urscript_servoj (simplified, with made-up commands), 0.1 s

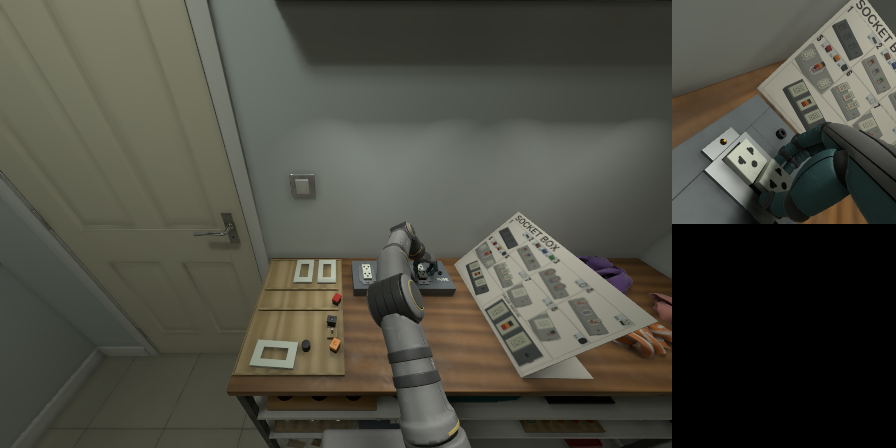R joints -17 60 -45 59 1 64 83, 600 -159 69, 1 -1 -100, -1 -100 1, 25, tips 12 20 104, 20 58 105, 5 58 105. Torso joints 536. Base. Camera 29 158 677, 82 0 -57, 0 -100 0
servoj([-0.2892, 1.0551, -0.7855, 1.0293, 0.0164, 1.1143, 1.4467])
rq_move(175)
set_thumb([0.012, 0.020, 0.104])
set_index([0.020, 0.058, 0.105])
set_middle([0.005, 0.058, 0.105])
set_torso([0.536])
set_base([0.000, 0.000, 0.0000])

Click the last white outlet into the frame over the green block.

servoj([-0.2906, 1.0661, -0.7824, 1.0356, 0.0182, 1.1000, 1.4543])
rq_move(223)
set_thumb([0.013, 0.034, 0.101])
set_index([0.020, 0.052, 0.104])
set_middle([0.005, 0.052, 0.103])
set_base([0.000, 0.000, 0.0001])
